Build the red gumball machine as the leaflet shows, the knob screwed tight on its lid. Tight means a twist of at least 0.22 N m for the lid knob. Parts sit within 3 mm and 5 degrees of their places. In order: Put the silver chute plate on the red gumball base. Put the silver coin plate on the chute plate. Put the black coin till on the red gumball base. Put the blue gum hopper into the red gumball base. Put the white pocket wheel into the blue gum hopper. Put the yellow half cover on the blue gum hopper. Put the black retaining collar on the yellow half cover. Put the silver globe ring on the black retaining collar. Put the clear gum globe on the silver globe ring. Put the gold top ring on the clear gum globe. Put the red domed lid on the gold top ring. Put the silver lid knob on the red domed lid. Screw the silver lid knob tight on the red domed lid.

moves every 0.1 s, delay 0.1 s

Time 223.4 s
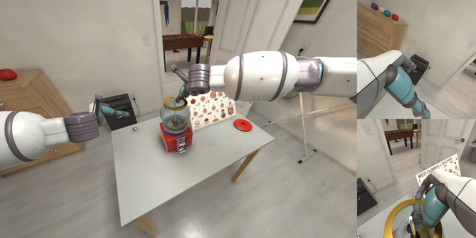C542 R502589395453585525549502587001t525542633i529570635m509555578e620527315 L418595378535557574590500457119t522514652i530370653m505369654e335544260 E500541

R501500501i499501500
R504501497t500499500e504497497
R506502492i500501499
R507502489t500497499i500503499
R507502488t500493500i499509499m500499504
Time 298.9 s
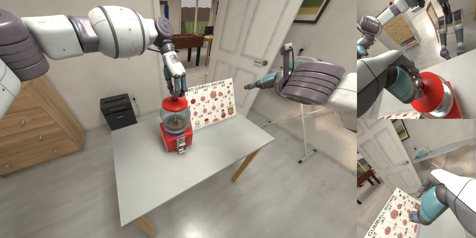C542 R584560378465558574591500542027t521525653i522592655m509554593e666543255 L496571381500600500438500579028t522467653i534418654m509420653e406513326 E500541

hold
Li499499500m500499500
Lt500500499i499499500m500499500
Lt500502500i500496500m500496500
Lt500502500i500496500m500496500
Lt500502500i500497500m500497500
hold
L500500500500498500500m500499500
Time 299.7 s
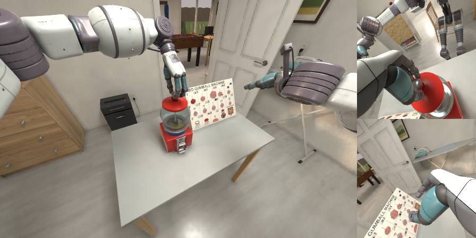C541 R584560378465558574591500542027t521525653i522592655m509554593e666543255 L496571381500600500438500579035t522470653i534414654m509415653e406513326 E500541

L500499500500492500500t499501500m500498501
L499498500500483500500e482495491
L498498500500469500500i500499500
L499498499500462499500e465488481
L499499499500475498500
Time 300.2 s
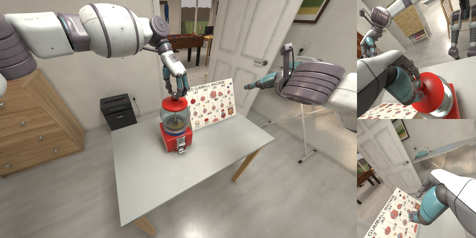C542 R584560378465558574591500542027t521525653i522592655m509554593e666543255 L495571381499600500416499553037t521471653i533413654m509413654e395510321 E500541

L500499499500491498500
hold
L501501501500500500500t500499500i500501500m500502500
Lt500495500i500505500m500505500
Lt500492500i500508500m500509500
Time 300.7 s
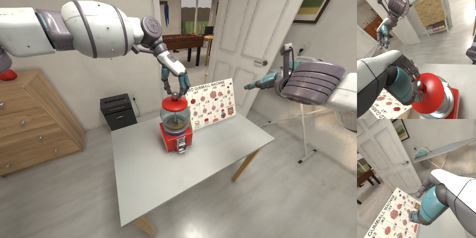C542 R584560378465558574591500542027t521525653i522592655m509554593e666543255 L495571381500600500408500540036t521470653i533413654m509414654e393509319 E500541

Lt500489500i500510500m500511500
Lt500502500i500511500m500506500
Lt501494498i500501499m500502498
Lt502481494i499505497m499507495
Lt504468490i498509496m499511494
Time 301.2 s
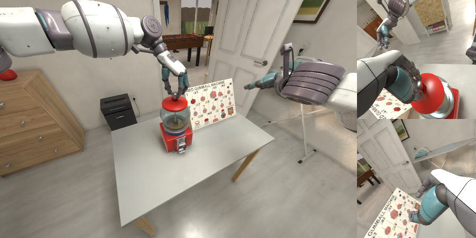C541 R584560378465558574591500542027t521525653i522592655m509554593e666543255 L495570381500600500409500540027t521468653i534421655m509421654e393509319 E500541

L500500500500503500500t503476493i498508497m500509496
L501500500500515500500t503479494
L501500500500527500500t503478493i498510497m500510496e525507514
L501500500500532500500t502475492i499512497m499512496
L501500499500530501500t502472491i498514496m499513495
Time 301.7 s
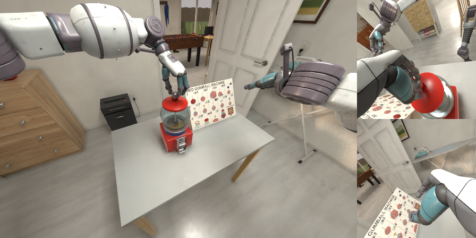C542 R584560378466558574591500542027t521525653i522592655m509554593e666543255 L495571381501600500423500563025t523465653i533419654m509421654e401512324 E500541

L501499499500518501500t501471490i498515496m499513495
hold
Lt501470490
hold
Lt500479494i499510497m500509497
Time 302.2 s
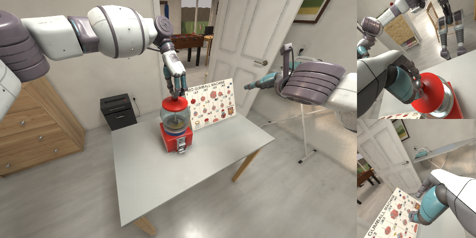C542 R584560378466558574591500542027t521525653i522592655m509554593e666543255 L496571381500600500438500578024t523465653i533420654m508422654e406514326 E500541

Lt500494498i500503499m500503499
Lt500501500i500499500m500499500
hold
Li500499500m500499500
Lt500500499i500499500m500499500
Lt500502500i500496500m500496500
Lt499504500i500495500m500492500
Lt499504500i500496500m501493500
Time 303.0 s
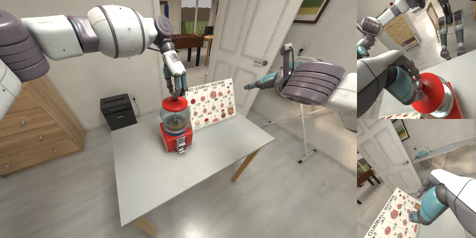C542 R584560378465558574591500542027t521525653i522592655m509554593e666543255 L496571381500600500438500578033t523470653i534415654m508417654e406514326 E500541

Lt499502500m501496500
L500500500500499500500
L500500500500492500500e494495497
L500500500500484500500
L499499500500477500500
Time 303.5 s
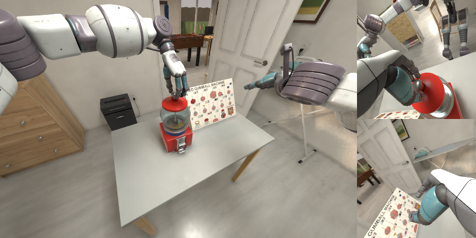C542 R584560378465558574591500542027t521525653i522592655m509554593e666543255 L496571381499600500426500567038t522472653i534413654m509413654e403512325 E500541

L499499500500472499500e473492486
L499499500500469499500
L499499499500472499500e475488484
L500500499501483499500
hold
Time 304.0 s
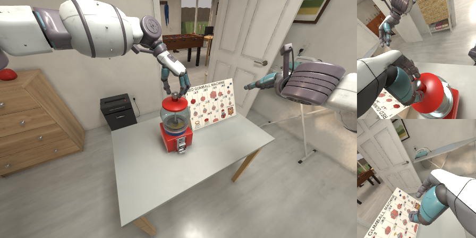C541 R584560378465558574591500542027t521525653i522592655m509554593e666543255 L496570381499600500405499531038t522472653i534413654m509413654e391507318 E500541

hold
L500500501t499498500i500501500m500501500
Lt499495500i500505500m500505500
Lt499491500i500508500m500508500
Lt500489500i500511500m500510500
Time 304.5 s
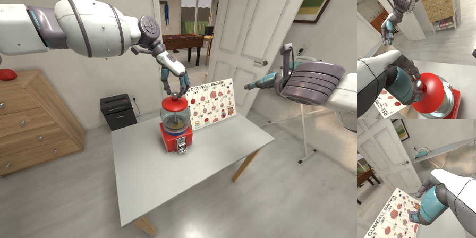C542 R584560378465558574591500542027t521525653i522592655m509554593e666543255 L495570381500600500405500531030t521468653i534417654m509417654e391507317 E500541

Lt500500501i500511500m500511500
Lt501490497i499504498m500503498
Lt503477492i498508496m499507495
Lt504467488i497510495m499509494
L500500500500504500500i498512496
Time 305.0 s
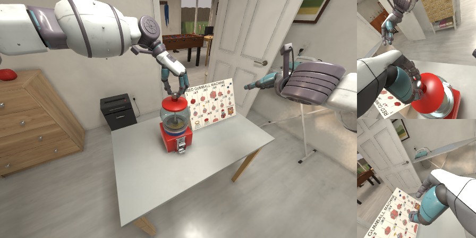C542 R584560378465558574591500542027t521525653i522592655m509554593e666543255 L495571381500600500405500531024t521465653i534419654m509420653e391507317 E500541

L501499500500518500500t504470490i498516495m500513495
L502499500500532500500e529513519
L502500500500539501500t503471490e537510520
L502499499500537501500
L501499499499522501500
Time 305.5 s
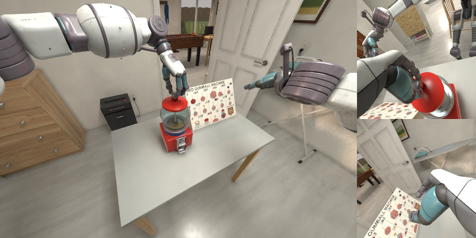C542 R584560378466558574591500542027t521525653i522592655m509554593e666543255 L495571381501600501433500574024t524465653i534420654m509421653e403513325 E500541

L500499499499508501500
Lt499470490m499511496
hold
L500499499500505500500e505497501
L500500499500522500500e523498508
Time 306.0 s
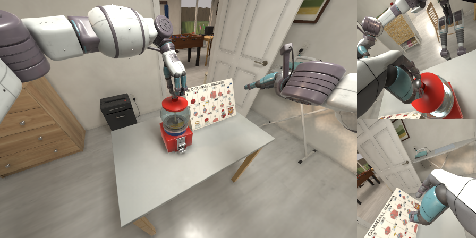C542 R584560378466558574591500542027t521525653i522592655m509554593e666543255 L496571381500600500440500580024t524464653i534419654m508422654e407513326 E500541

L501500499500534501500
L501500499500525501500
Lt498470489
hold
Lt495470489
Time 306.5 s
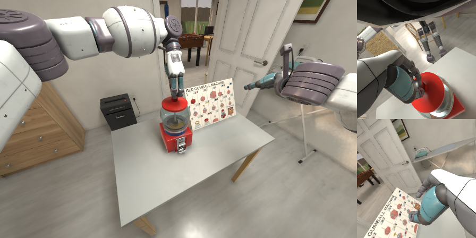C542 R584560378465558574591500542027t521525653i522592655m509554593e666543255 L496571381500600500468500595023t525465653i534419654m508422654e416514329 E500541

L500500499500505501500
L500500499500520501500e517497503
L500500499500531500500
L500500499500523501500
hold
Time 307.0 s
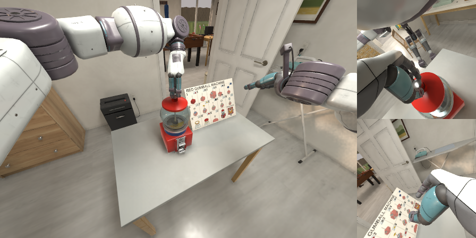C542 R584560378465558574591500542027t521525653i522592655m509554593e666543255 L495570381500600500498500600023t525464653i534419654m508422654e422514331 E500541

Lt494470489
hold
L500500499500505500500
L500500499500518500500t493470489m501510496e513492501
L500500499501528500500e520479499
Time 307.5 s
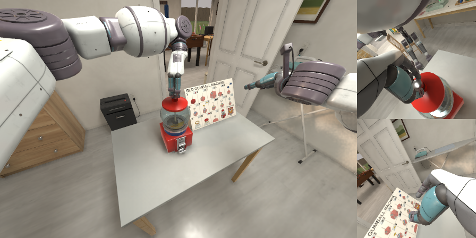C542 R584560378466558574591500542027t521525653i522592655m509554593e666543255 L496570381500600500509500600023t525464653i534419654m508422654e425513331 E500541

L500500499501521501500e515479497
L499499500500509501500
Lt492471489m500508496
L498500500
Lt496479494i498512497m500506498
